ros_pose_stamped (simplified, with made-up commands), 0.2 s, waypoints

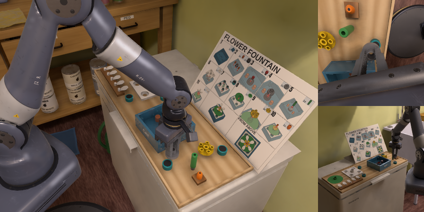R 344 -312 96, -1 0 -100, -99 17 1, 21. Base. Camera -121 -560 746, 63 40 -67, 54 -84 0
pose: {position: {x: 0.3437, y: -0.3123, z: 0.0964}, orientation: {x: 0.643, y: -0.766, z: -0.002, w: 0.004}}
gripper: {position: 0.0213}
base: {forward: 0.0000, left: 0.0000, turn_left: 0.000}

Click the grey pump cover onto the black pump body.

pose: {position: {x: 0.3851, y: -0.2792, z: 0.1045}, orientation: {x: 0.643, y: -0.765, z: -0.002, w: 0.002}}
gripper: {position: 0.0138}
base: {forward: 0.0000, left: 0.0001, turn_left: 0.000}
